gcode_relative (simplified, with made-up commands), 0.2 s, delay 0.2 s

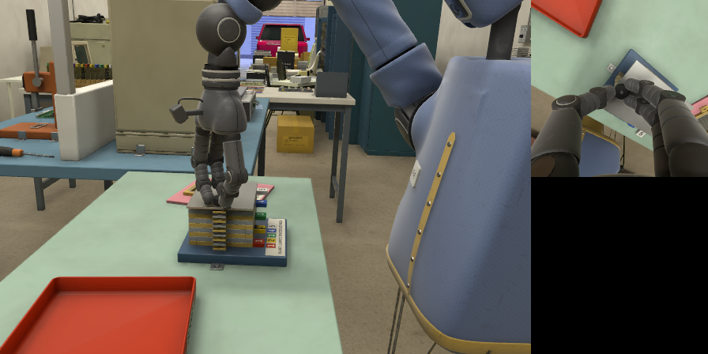R 523 82 122, 0 0 -100, 52 -85 0, 14, tips 0 -18 175, 15 18 178, -15 18 177. Base. Camera 455 829 379, -1 -96 -29, -100 0 3

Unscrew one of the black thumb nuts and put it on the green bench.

G91 G1 X-0.8 Y-1.3 Z1.3 A0.0 B0.0 C18.8 S0.4
